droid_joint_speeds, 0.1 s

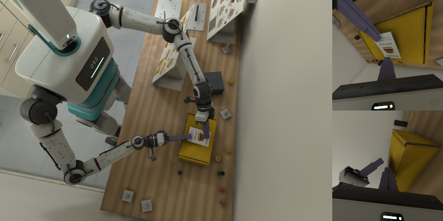R joints 25 37 -61 98 -51 -22 8, 579 -59 879, 85 50 -15, -16 -2 -99, 0. L joints 81 15 -95 61 92 -41 45, 661 -31 903, 37 -50 -78, 10 86 -50, 0. Torso joints 387. Base. Camera 573 -269 1815, -16 30 -94, 93 37 -4

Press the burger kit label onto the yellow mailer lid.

[0.00, 0.00, 0.00, 0.00, 0.00, 0.00, 0.00, 1.00, -0.04, -0.02, 0.01, -0.05, 0.00, 0.02, -0.04, 1.00, 0.000, 0.000, 0.000, 0.00]
